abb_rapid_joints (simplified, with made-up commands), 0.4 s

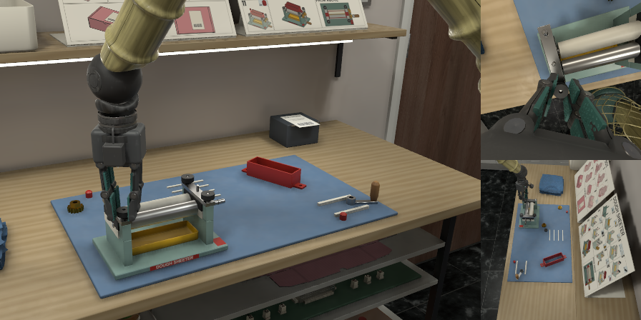R joints 141 14 -39 104 22 -39 -128, 596 -639 140, -1 0 -100, -95 31 1, 23. Torso joints 604. Base. Camera 653 220 562, -28 -89 -37, -96 29 3
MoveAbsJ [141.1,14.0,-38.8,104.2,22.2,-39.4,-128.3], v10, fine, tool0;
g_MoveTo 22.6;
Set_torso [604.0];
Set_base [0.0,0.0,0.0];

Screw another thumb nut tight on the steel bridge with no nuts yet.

MoveAbsJ [134.7,7.2,-45.8,104.2,39.8,-44.7,-93.0], v80, fine, tool0;
g_MoveTo 19.2;
Set_base [-0.1,0.0,0.0];
